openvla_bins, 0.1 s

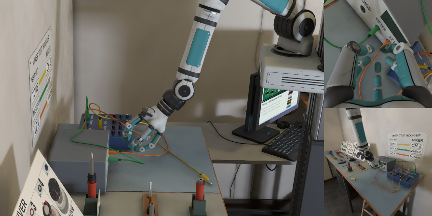R -101 116 1794, -68 72 14, -6 -24 97, 35, tips 0 -26 146, 24 -8 147, 15 21 146, -15 20 146, -25 -8 147. Camera 853, 5 -93 -36

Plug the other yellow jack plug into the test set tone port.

143 127 124 133 107 119 58 128 128 128 128 128 128 128 128 128 128 128 128 128 128 128
